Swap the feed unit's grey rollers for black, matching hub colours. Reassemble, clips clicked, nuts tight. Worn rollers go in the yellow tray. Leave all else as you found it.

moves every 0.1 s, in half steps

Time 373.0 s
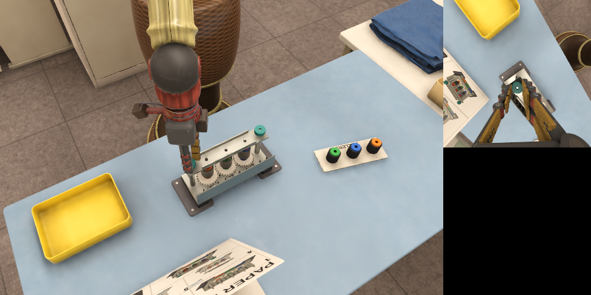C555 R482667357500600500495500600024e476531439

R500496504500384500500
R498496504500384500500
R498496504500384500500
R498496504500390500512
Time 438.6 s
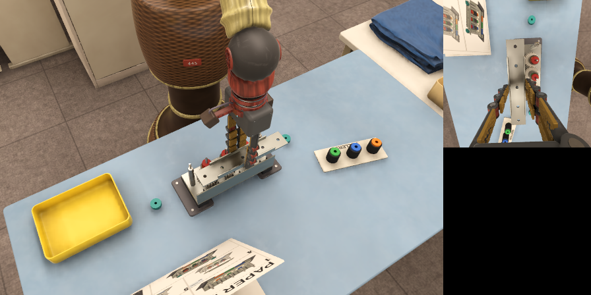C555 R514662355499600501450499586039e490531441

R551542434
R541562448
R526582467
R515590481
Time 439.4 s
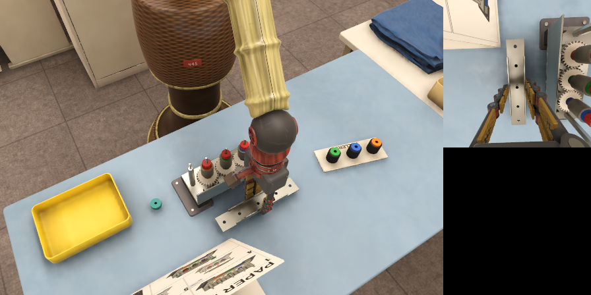C555 R523694345499600501450499586039e498557424

R498528502
R498518504500500500515
R498508502
hold
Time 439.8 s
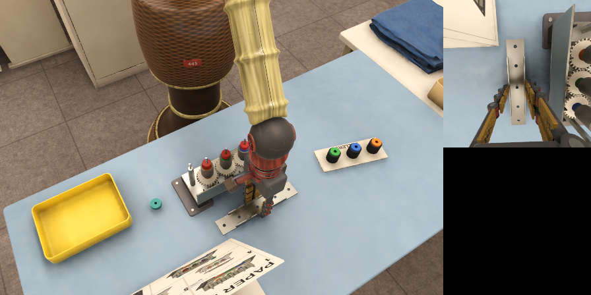C555 R523698345500600500450499586040e499560422

hold
hold
hold
hold
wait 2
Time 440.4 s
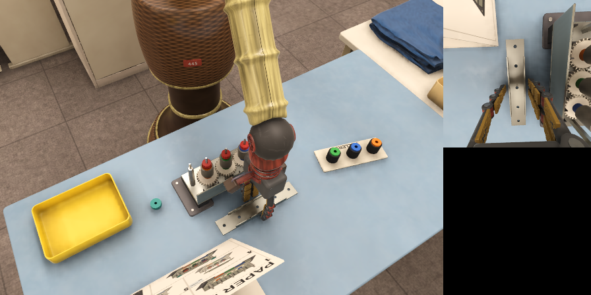C555 R522698345499600501450499586054e499560422

R498478502
R498454502
R498422502
R498404508
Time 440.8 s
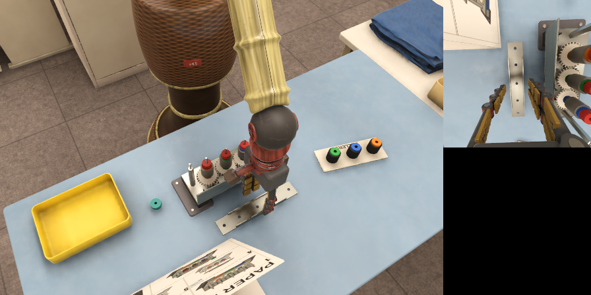C555 R522688345500600500450500586054e498555425

R495394518
R490398534500500500481
R483412557
R478430579
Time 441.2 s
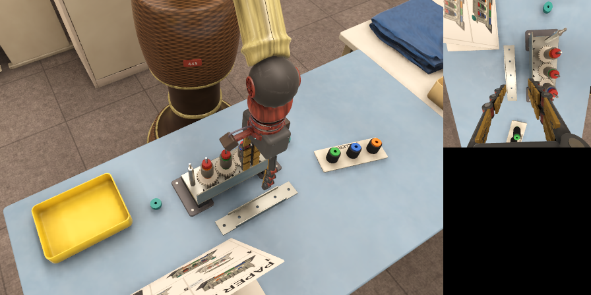C555 R520669353500600499450501586052e495539435

R475456595
R475476597
R478496589
R480506573
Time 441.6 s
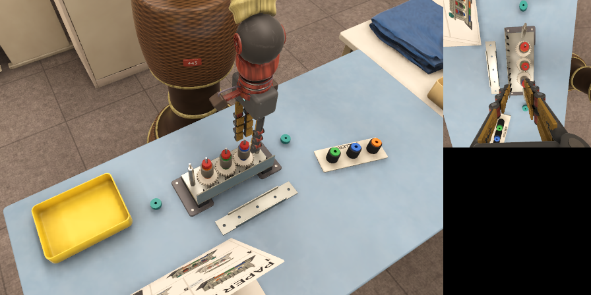C555 R516665372500600499450501586035e492527448

R486530545
R493546522
R496550508
R498536502502500500479
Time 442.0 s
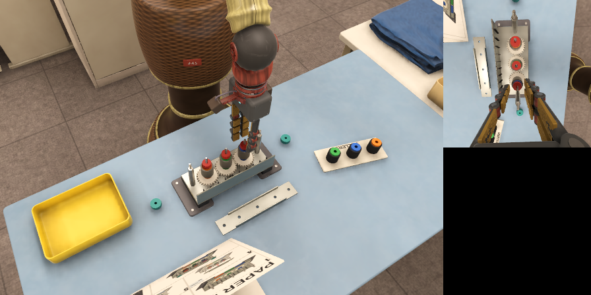C555 R515674376499600500450499586035e492528447

R498516502
R498504504
hold
hold
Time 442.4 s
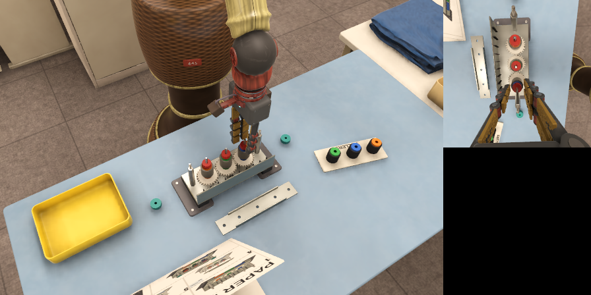C555 R515676376499600501450499586030e493530446

hold
hold
Re503498488
hold
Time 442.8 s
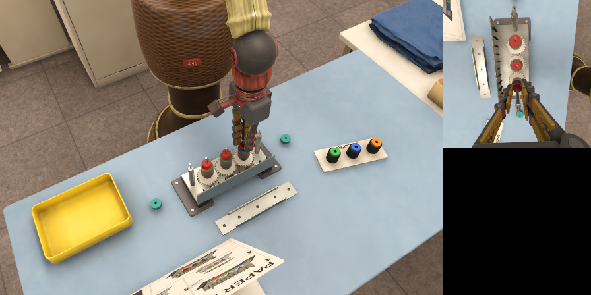C555 R515676376499600500450499586020e493530445

R498498502500500500492
hold
hold
R498488502
R498474502
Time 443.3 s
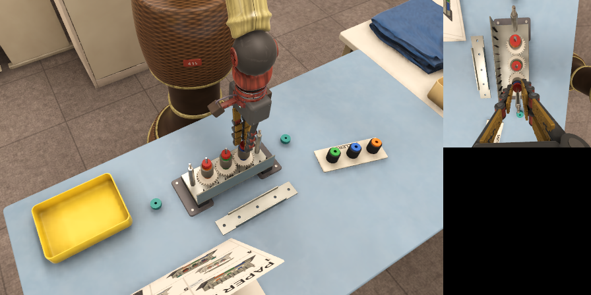C555 R515675376499600501450499586019e493529445

R498450504
R496438506
R489442517
R478458533
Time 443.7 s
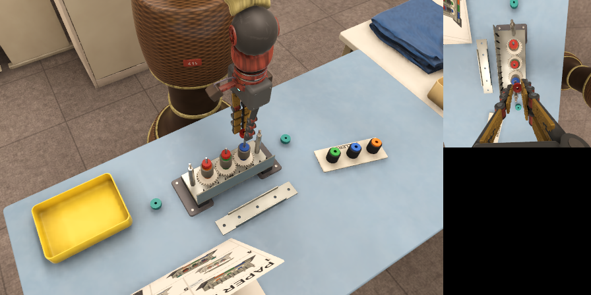C555 R513664378499600500450500586019e491523451

R465482558
R454506576
R452534580
R456554572
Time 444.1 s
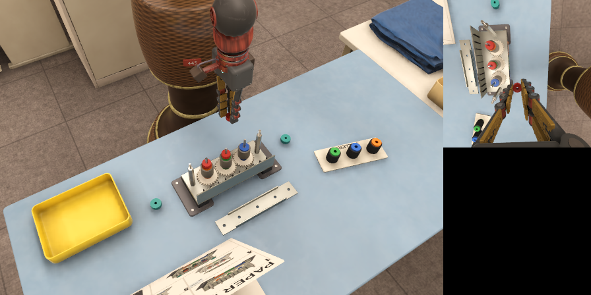C555 R505667393500600500450500586019e487518459

R469578553
R480592533
R491596518
R496588506
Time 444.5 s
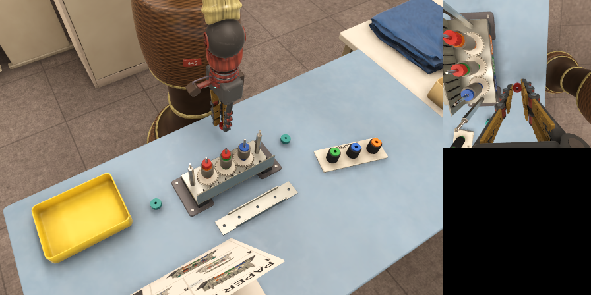C555 R502687399499600501450498586019e487526452

R498568502
R498550502
R498530502
R498518502498500498516
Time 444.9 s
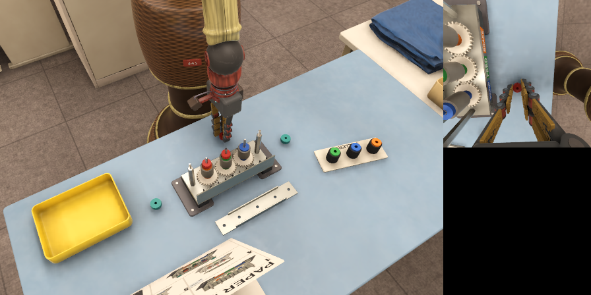C555 R501697399499600501450499586019e489534445

R498508502
hold
R498502502
hold
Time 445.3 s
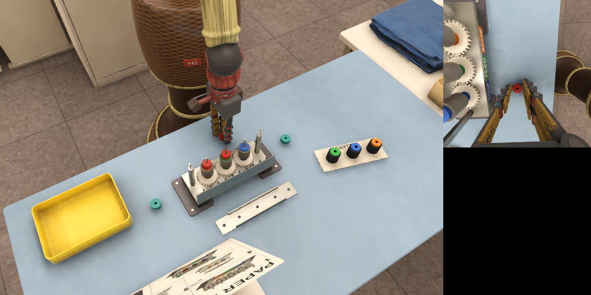C555 R501698399500600500450500586032e489535444

hold
hold
hold
hold
R498478502
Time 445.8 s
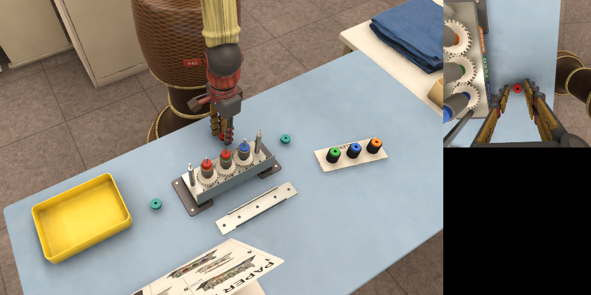C555 R501698399500600500450500586035e489535444

R498456502
R498428500
R498410500
R499398488
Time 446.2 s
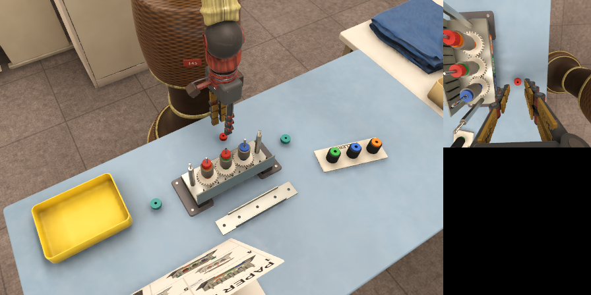C555 R501683398500600500450500586035e487526452

R499398474
R501410450
R502428428
R502452412
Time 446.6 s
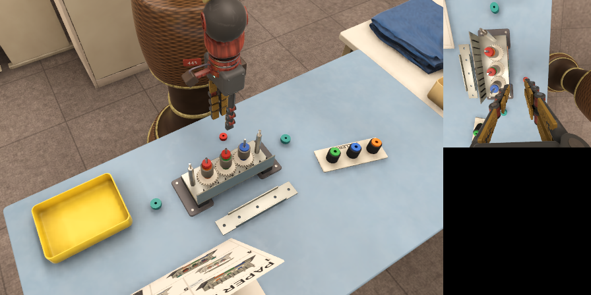C555 R502666387500600500450500586035e485519457

R503474406
R502492418
R501506436
R500526462
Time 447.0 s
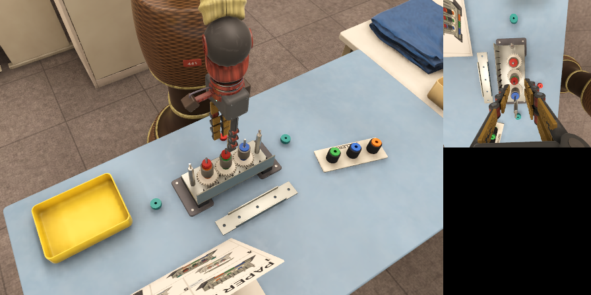C555 R503666370500600501450499586035e485525448

R499544484
R498546498
R498534502498500500479
R498518502
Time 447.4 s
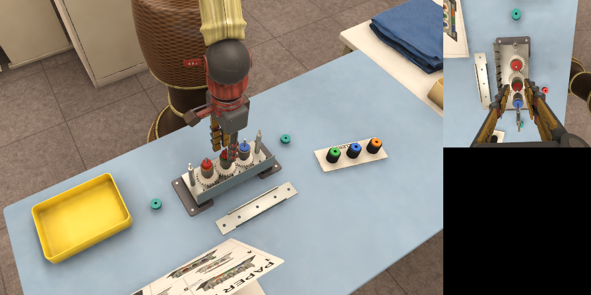C555 R503675369500600501450499586035e486531442

R498506502
hold
hold
hold
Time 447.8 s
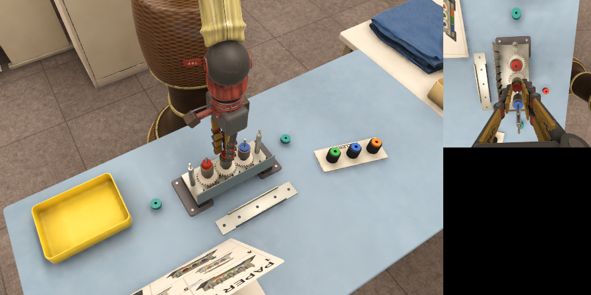C555 R503676369500600500450500586020e487531442

hold
hold
hold
R498486502500500500492
R498474502
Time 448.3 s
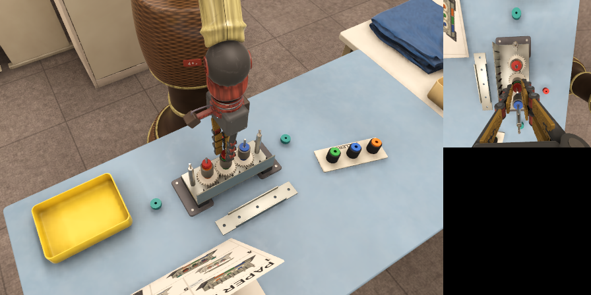C555 R503675369500600500450500586019e487531442

R498450502
R496440506
R489442517
R480458535
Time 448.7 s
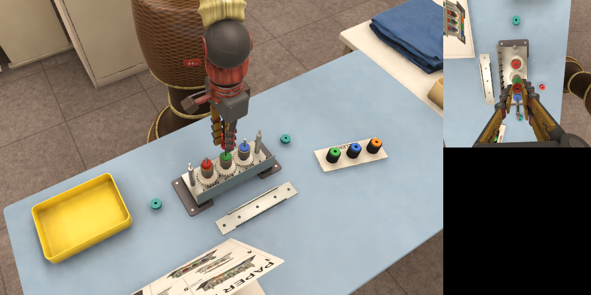C555 R502665370500600500450500586019e485525448

R465482558
R454506576
R452534582
R456556572
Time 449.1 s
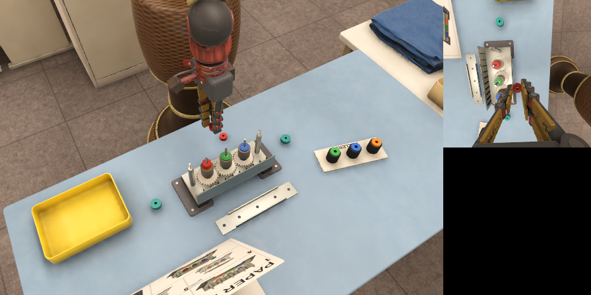C555 R494666384500600500450500586019e481520455

R469578553
R480592533
R489596515e507552440
R496588506e509554442
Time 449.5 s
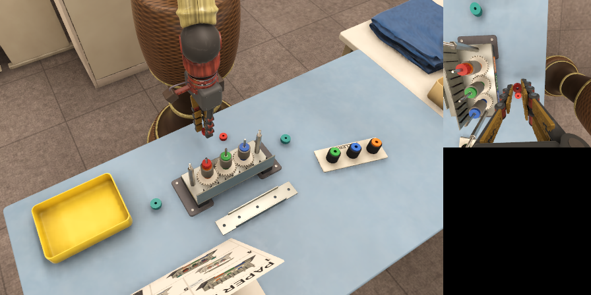C555 R490684392500600501450499586019e481527448

R498568502e508548454
R498550504e506540466
R498528502
R498518502498500500516
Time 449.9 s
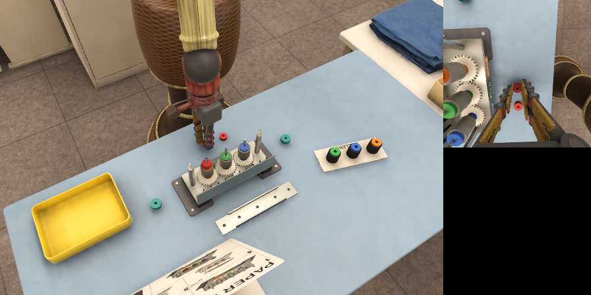C555 R490697392500600501450499586019e482535441

R498510502
hold
hold
hold
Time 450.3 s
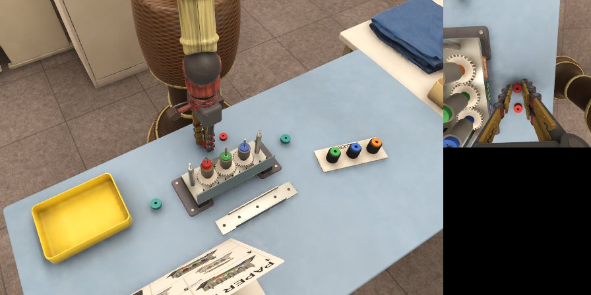C555 R490698392500600500450500586028e482536440

hold
hold
hold
hold
R500478502
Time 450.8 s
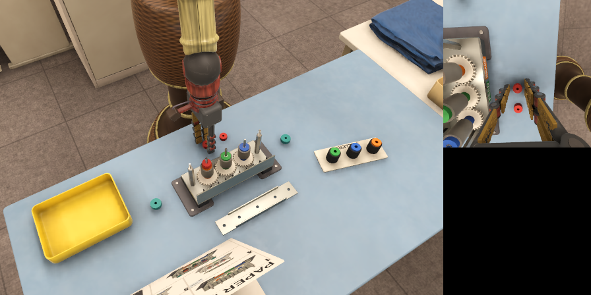C555 R490698392500600500450500586035e482536441

R500456502
R498428500
R498410500
R499398488
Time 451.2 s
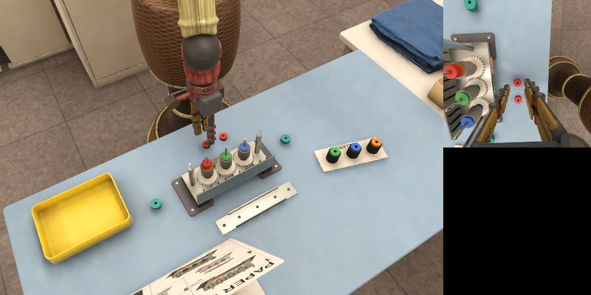C555 R490685392500600500450500586035e481527448

R499400474
R501412450
R502428428
R502452412
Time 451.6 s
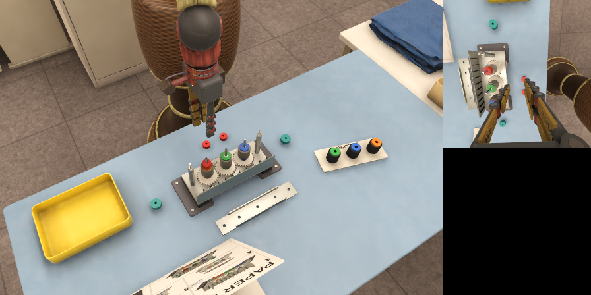C555 R490668382500600500450500586035e480521453

R503472406
R502492418
R501506436
R500528464
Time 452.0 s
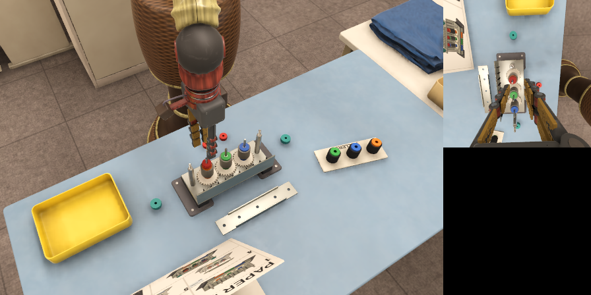C555 R491665365500600501450499586035e480527444

R499544484
R498546498
R498534500498500500479
R498518502
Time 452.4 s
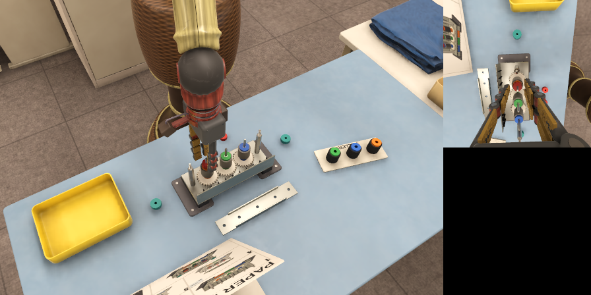C555 R491674362500600501450499586035e481532438

R498506504
hold
hold
hold
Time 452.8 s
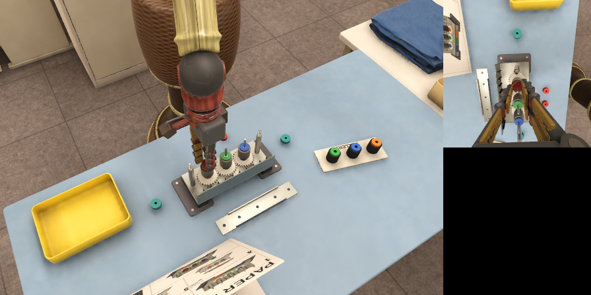C555 R491676362500600500450500586020e481533438

R498498502
hold
R498498502500500500492
hold
hold
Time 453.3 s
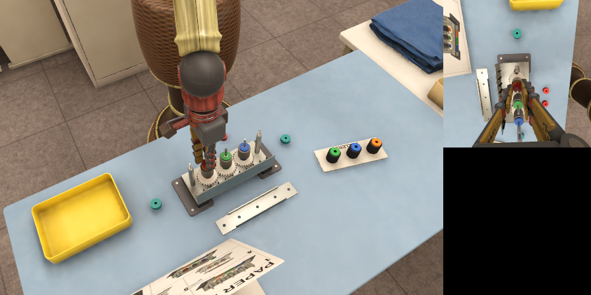C555 R491676362499600500450499586019e481533438

R498488502
R498476502
R498450502
R496438506
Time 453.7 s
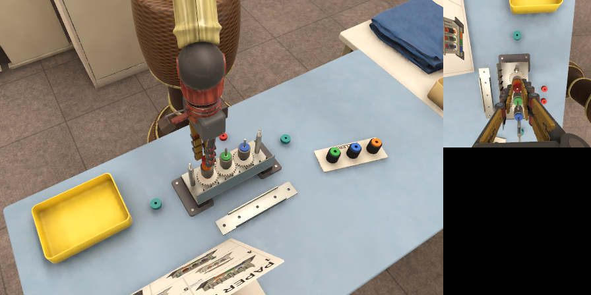C555 R491669362499600500450500586019e481530440

R489440517
R478458533
R465482556
R454504576
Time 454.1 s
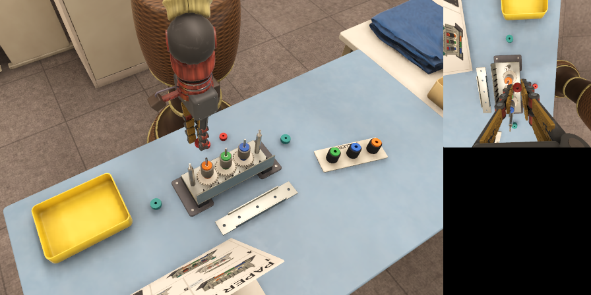C555 R486663371500600500450500586019e478523448

R452534582
R456554572
R469578553
R480592531
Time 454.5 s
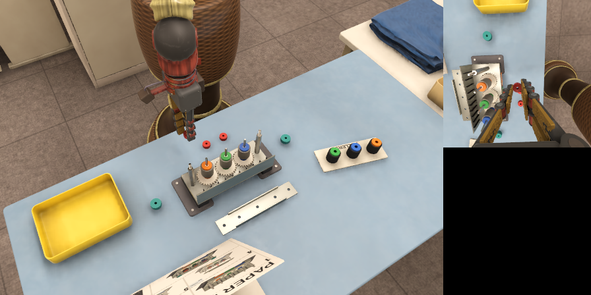C555 R479676384500600500450500586019e475523450

R489596515
R496588508
R500570504
R500550504
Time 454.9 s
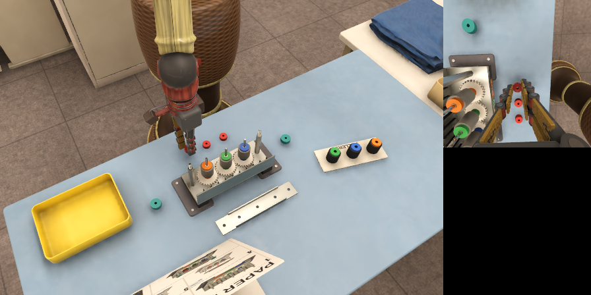C555 R478694385499600501450499586019e475534441

R500530502
R498518502498500500516
R498508502
R498502502
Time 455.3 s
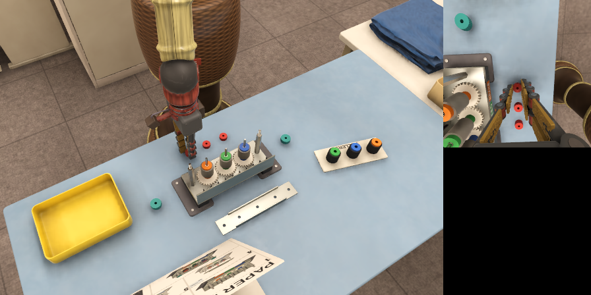C555 R478698385499600500450500586019e475537438

hold
hold
hold
hold
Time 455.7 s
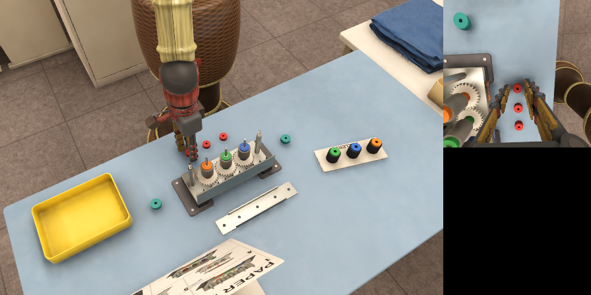C555 R478698385499600500450500586035e475537438

hold
hold
R500478500
R500454500
R500422500
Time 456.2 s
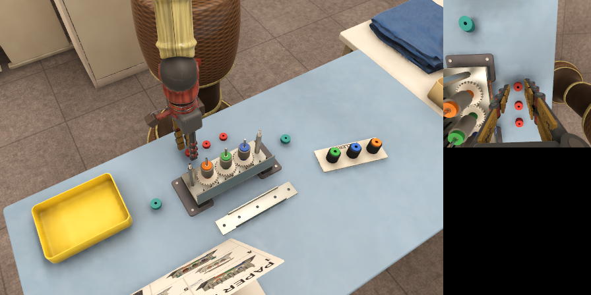C555 R478694385499600500450500586035e475535440

R500404502
R507394488
R515398473502500498511
R529414449
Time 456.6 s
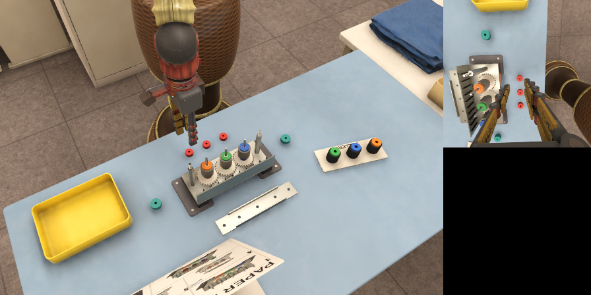C555 R480674383500600499450500586035e475523450

R539432432
R546460422
R544480424
R533510446500500500500
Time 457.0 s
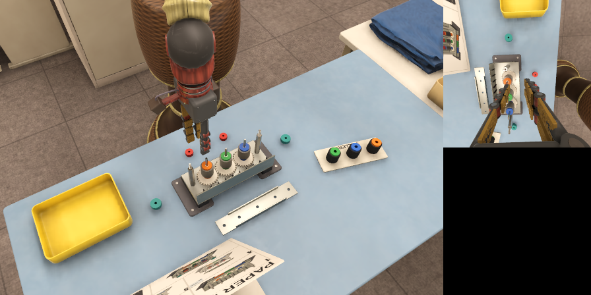C555 R489665367500600501450499586035e479525445

R520530467
R507556488
R500566498
R498560504
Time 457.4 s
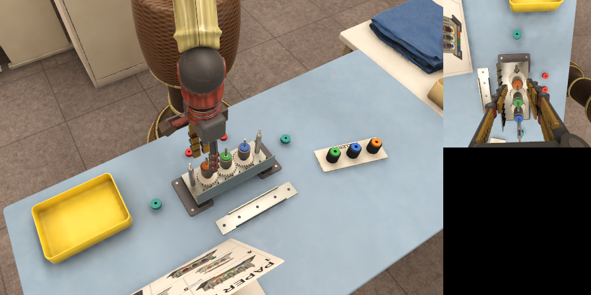C555 R492675363500600501450499586046e481533438

R498540502498500500478
R498518502
R498506504
hold
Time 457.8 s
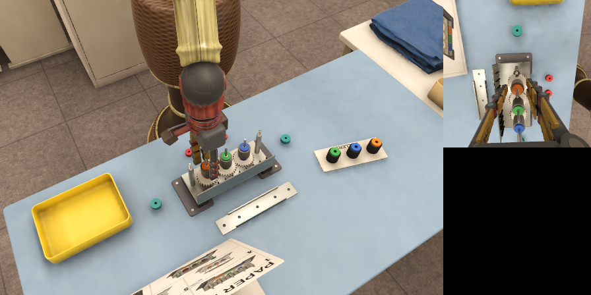C555 R492681363499600500450500586043e481536436

hold
hold
hold
hold
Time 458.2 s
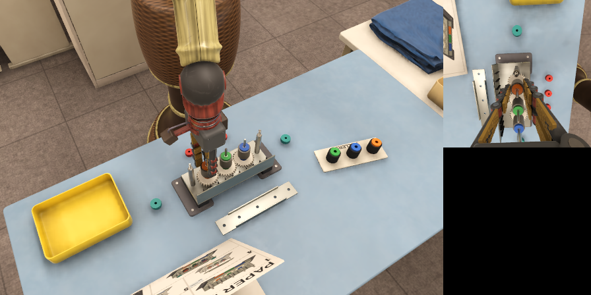C555 R492681363500600500450500586030e481536436

R498498500500500500491
hold
hold
R498478502
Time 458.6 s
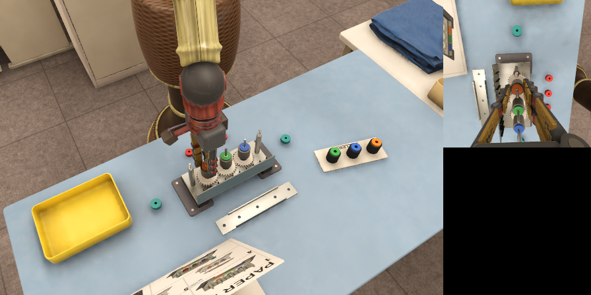C555 R492681363499600500450499586030e481536436

R498456502
R498424502
R496404502
R492402500
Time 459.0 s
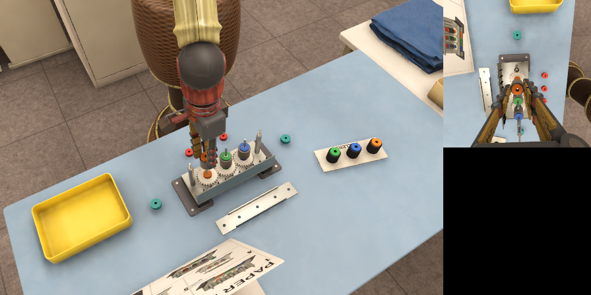C555 R491668362500600500450500586030e481529442

R482418497
R455448488
R427474478
R407492475
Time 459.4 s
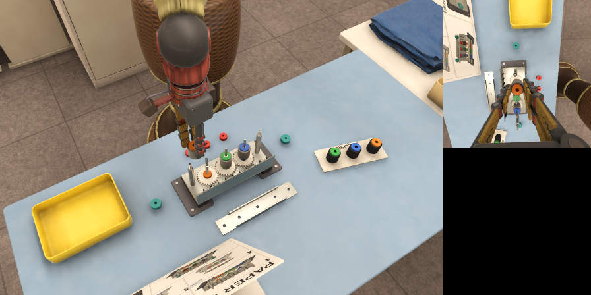C555 R483657360500600500450500586030e476525444

R397496473
R395494473
R395494471
R395496471
